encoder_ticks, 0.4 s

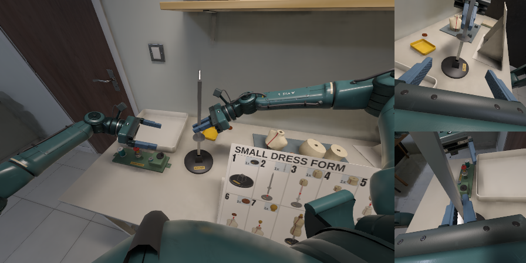R joints 108 56 -125 102 -16 32 96, 491 -128 218, 19 84 -50, 98 -22 0, 12. L joints 66 31 -71 67 137 -69 96, 525 29 190, -19 -91 -36, -98 20 0, 110. Torso joints 411. Base. Head -16 41. Camera 110 -23 547, 72 -21 -66, -28 -96 0
3274,2685,622,3214,1864,2415,3139,12,2802,2395,1242,2816,3609,1266,3145,110,411,0,0,2048,1866,2517

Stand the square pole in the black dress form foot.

3223,2681,637,3201,1870,2402,3101,0,2802,2396,1242,2816,3609,1266,3145,110,411,0,0,2048,1866,2517
